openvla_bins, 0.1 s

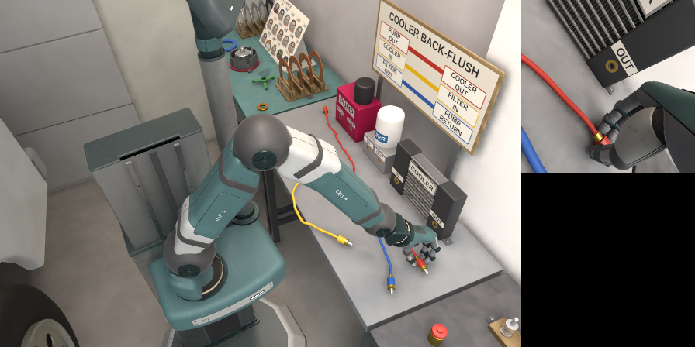R 407 220 1017, 24 81 54, 91 -37 16, 15, tips 14 30 125, 21 60 126, 4 59 126. Base. Camera 1696, -10 -70 -71

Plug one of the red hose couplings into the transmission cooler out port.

128 128 128 128 128 128 0 128 128 128 128 128 128 128 129 128 128 128 128
